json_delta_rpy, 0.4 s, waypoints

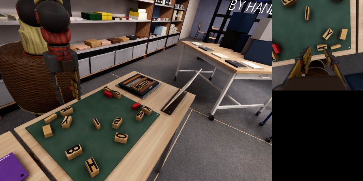R 390 -223 77, 1 1 -100, -42 -91 -1, 47. Base. Camera 745 -567 411, -21 82 -53, 94 32 12

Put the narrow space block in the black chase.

{"arm": {"position": {"x": -40.5, "y": -72.4, "z": -10.0}, "rotation": {"roll": -0.4, "pitch": 0.5, "yaw": 14.8}}}
